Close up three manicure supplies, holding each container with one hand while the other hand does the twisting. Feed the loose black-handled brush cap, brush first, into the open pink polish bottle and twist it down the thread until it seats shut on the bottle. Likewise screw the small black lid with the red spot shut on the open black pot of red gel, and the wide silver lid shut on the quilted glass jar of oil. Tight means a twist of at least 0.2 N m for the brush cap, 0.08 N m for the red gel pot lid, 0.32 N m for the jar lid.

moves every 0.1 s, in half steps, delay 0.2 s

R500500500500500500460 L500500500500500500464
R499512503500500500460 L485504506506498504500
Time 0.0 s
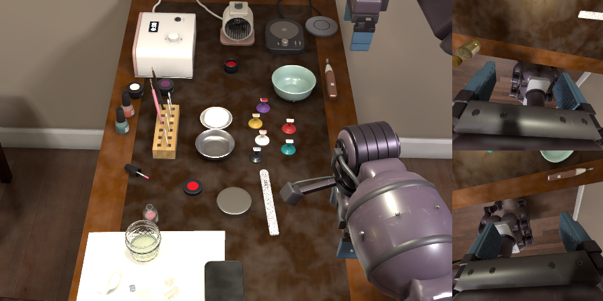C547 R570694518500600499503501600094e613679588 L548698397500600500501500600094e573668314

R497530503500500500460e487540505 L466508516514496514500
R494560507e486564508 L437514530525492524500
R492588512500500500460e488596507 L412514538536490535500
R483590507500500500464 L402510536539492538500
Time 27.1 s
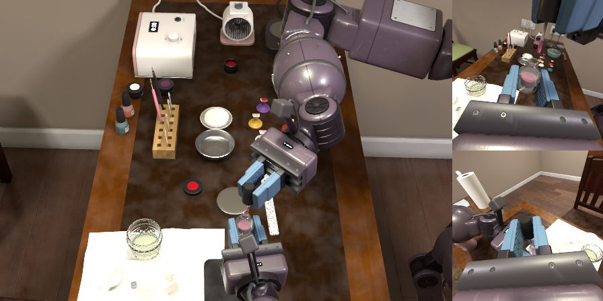C547 R507683401432515428427500569020e544686520 L509707405485500599599500515030e581686304

R498506501
R496512502501500502500
R496518500
R497522499
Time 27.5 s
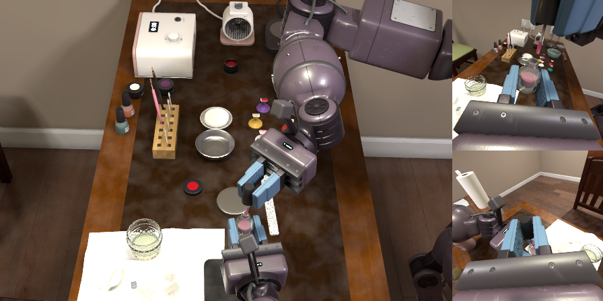C547 R507684401432515428427499569020e544687520 L509707405485500599599500515030e581686304

R497524499501500497500
R496522500502500488500
R496520500505500481500
R496518500505500476500
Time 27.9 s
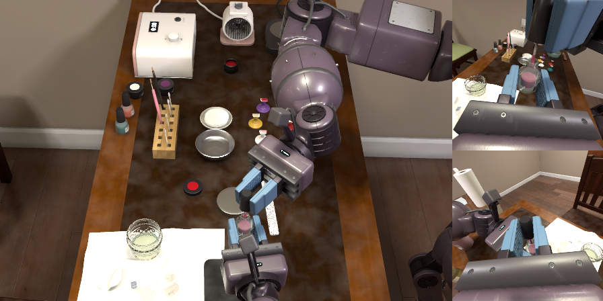C547 R506688401432515428427499569020e543690520 L509707405485500599599500515030e581686304

R494516500505500474500
R496512500502500480500
R497506499503500486500
hold
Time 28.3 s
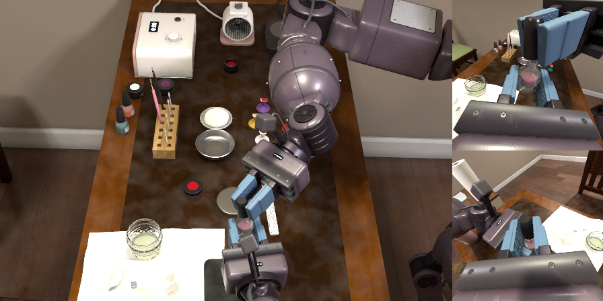C547 R505692401436528429428509569020e544687519 L509707405485500599599500515030e581686304

hold
hold
hold
R500502500
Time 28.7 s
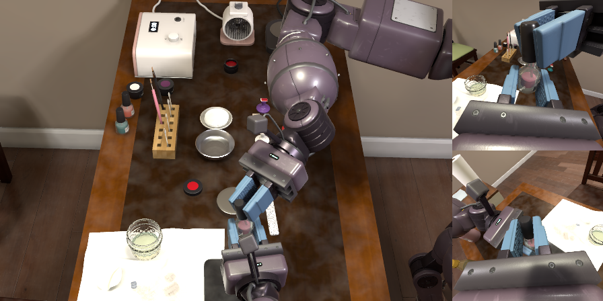C547 R505693401437533429429513569020e544685519 L509707405484500599599500516030e581686304

hold
hold
hold
R502500499
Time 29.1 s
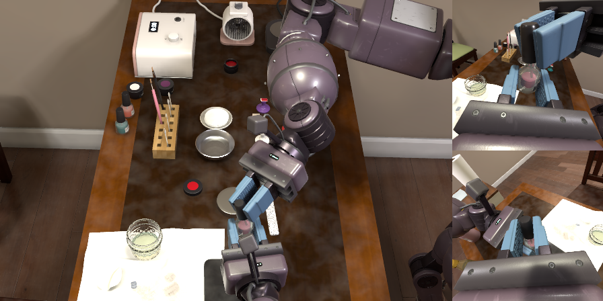C547 R505693401437532429429513569020e544686519 L509707405484500599599500516030e581686304

R504500500
R506502500
R505500502
R505500502498500510500
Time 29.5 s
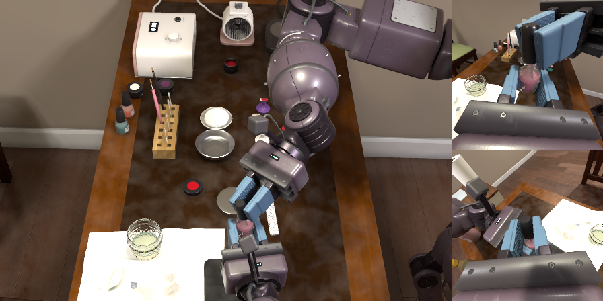C547 R505693401437532429429513569020e544686519 L509707405485500599599500515030e581686304

R504500500497500519500
R504500500497500523500
R504498500495498524500
R504498500496498521500
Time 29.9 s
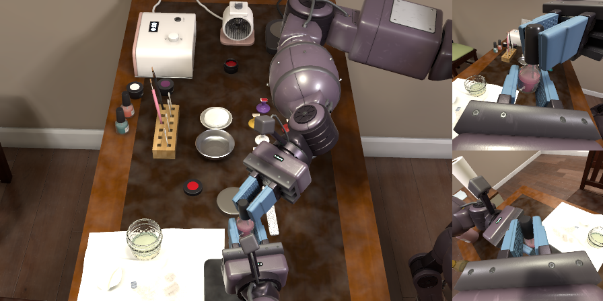C547 R506693401436529429428510569020e543688519 L509707405485500599599500515030e581686304

R503500501496500517500
R500500500498500510500
R497500499
hold
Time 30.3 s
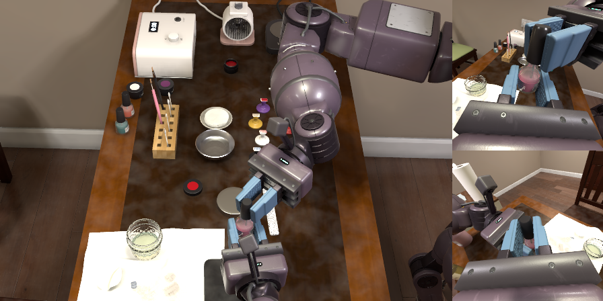C547 R507693402432515428427499568020e543694520 L509707405485500599599500515030e581686304

R497502499
hold
hold
hold
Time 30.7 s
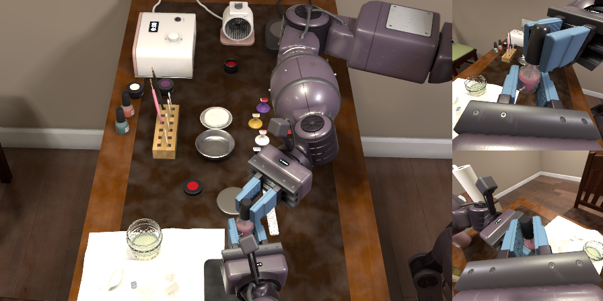C547 R506693401432514428427498568020e543695520 L509707405484500599599500516030e581686304

hold
R500502500
R500506500
R500508500
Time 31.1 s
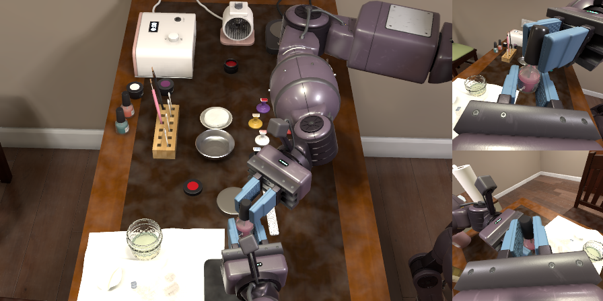C547 R506694401432514428427498568020e543695520 L509707405485500599599500515030e581686304

R500508500
R500508500
hold
R500506500
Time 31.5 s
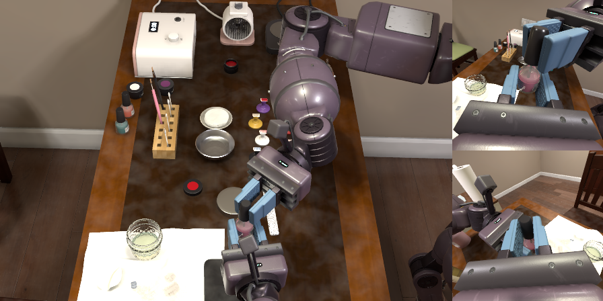C547 R506694401432514428427498568020e543696520 L509707405484500599599500516030e581686304

hold
R499506498
R497508499
R499508503
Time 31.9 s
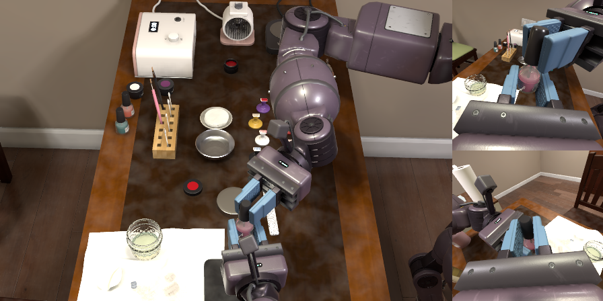C547 R506694401432513428427498568020e543696520 L509707405485500599599500515030e581686304

hold
R501506502
hold
R502506499
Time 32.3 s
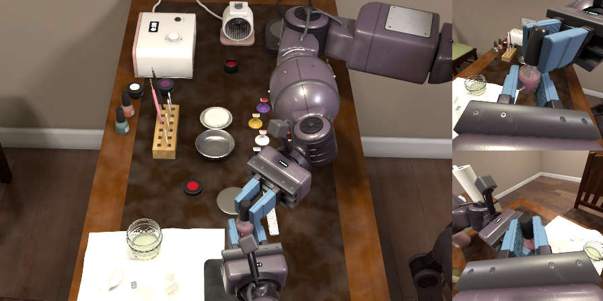C547 R506694402432513428427498568020e543696520 L509707405484500599599500516030e581686304

R501506497
hold
R500508496
hold
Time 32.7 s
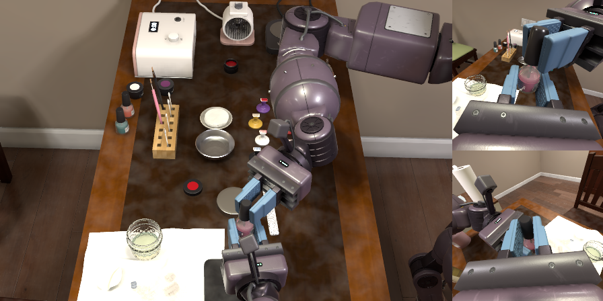C547 R506694401432513428427498568020e543696520 L509707405485500599599500515030e581686304

R497506497
R497506499
hold
R496508502
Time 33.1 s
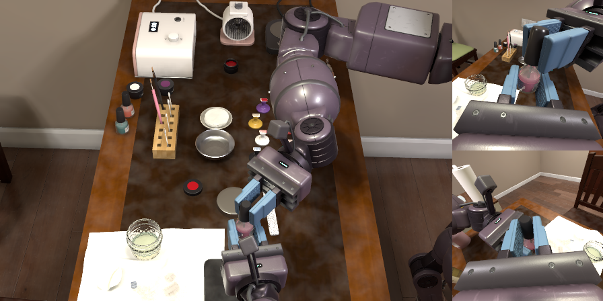C547 R506694401432514428427498568020e543696520 L508707404484500599599500516030e581686304

R495506504
hold
R497506503
R500508504
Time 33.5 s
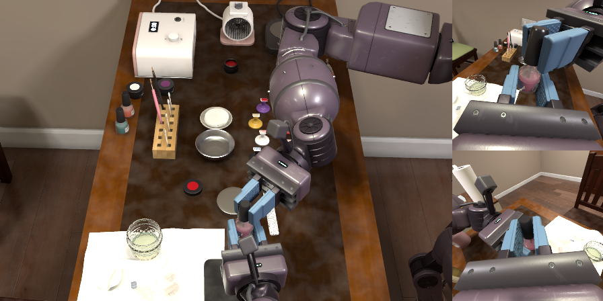C547 R506694401433514427427498568020e543696520 L508707405484500599599499516030e581686304

hold
hold
R499506503
R501506502
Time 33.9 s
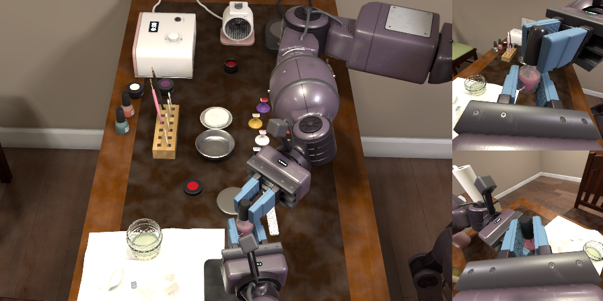C547 R506694402432513427427499568020e543696521 L509707405485501599599500515030e580686304

R500506500
hold
hold
R501506502
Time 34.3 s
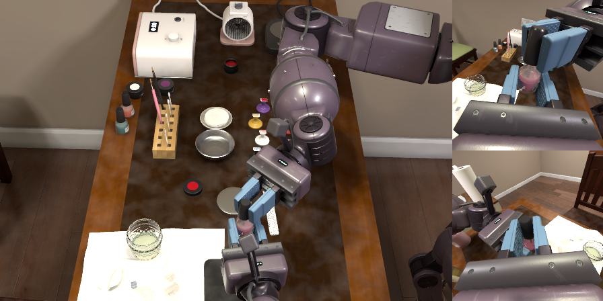C547 R506694402432513428427499568020e543696521 L509707405485500599599500515030e581686304

R503506503
R505506502
R504508500
R504508498
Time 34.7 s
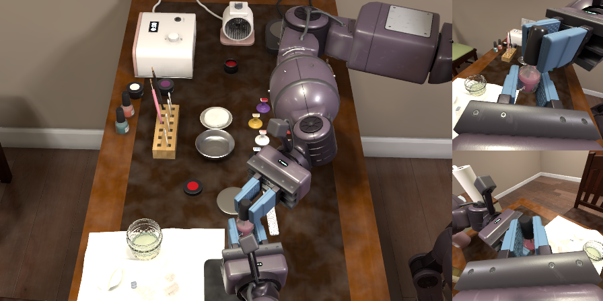C547 R506694402432513428427498568020e543696521 L509707405485500599599500515030e581686304

R505506496
R501506497
R500506500
R499508503502500499500
